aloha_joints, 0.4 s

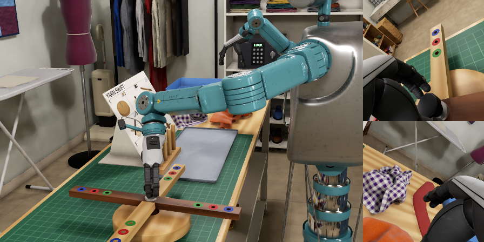R joints 57 50 -22 116 47 -107 42, 505 -335 276, 0 0 -100, 98 -20 0, 96, tips 15 -12 123, 21 106 124, 4 106 125. L joints 78 80 -85 91 61 -103 138, 367 601 114, 3 0 -100, 59 -81 2, 43, tips 16 -18 124, 23 -76 125, 6 -75 125. Torso joints 321. Base. Camera -201 1489 624, 45 -84 -30, -89 -46 -3
[1.353, 1.394, -1.477, 1.588, 1.069, -1.793, 2.411, 0.45, 0.016, -0.018, 0.124, 0.023, -0.076, 0.125, 0.006, -0.075, 0.125, 0.994, 0.876, -0.382, 2.023, 0.827, -1.862, 0.739, 1.00, 0.015, -0.012, 0.123, 0.021, 0.106, 0.124, 0.004, 0.106, 0.125, 0.321, 0.000, 0.000, 0.000]

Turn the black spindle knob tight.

[1.352, 1.394, -1.476, 1.583, 1.072, -1.786, 2.401, 0.39, 0.015, -0.023, 0.124, 0.023, -0.072, 0.125, 0.006, -0.071, 0.125, 0.994, 0.876, -0.381, 2.023, 0.827, -1.862, 0.739, 1.00, 0.015, -0.012, 0.123, 0.021, 0.106, 0.124, 0.004, 0.106, 0.125, 0.321, 0.000, 0.000, 0.000]
